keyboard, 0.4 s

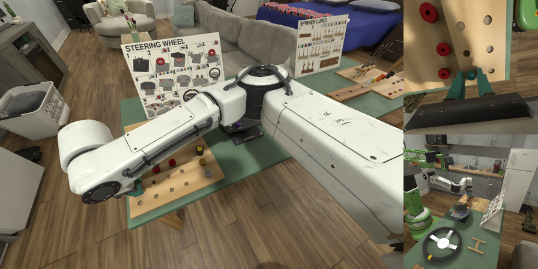R -200 424 134, 0 100 0, 39 0 -92, 29. Base. Camera 445, 0 78 63, 100 0 0

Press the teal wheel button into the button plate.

> r1 s1 x17
